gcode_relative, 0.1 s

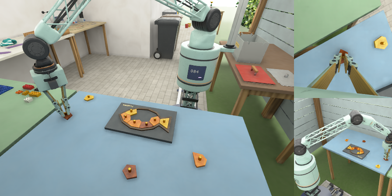R 763 -676 35, 0 0 -100, -81 59 0, 11. Base. Camera 1227 -91 546, -79 -22 -58, -26 97 -1

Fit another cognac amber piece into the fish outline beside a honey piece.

G91 G1 X0.0 Y0.7 Z2.0 A0.0 B0.0 C0.3 S6.9
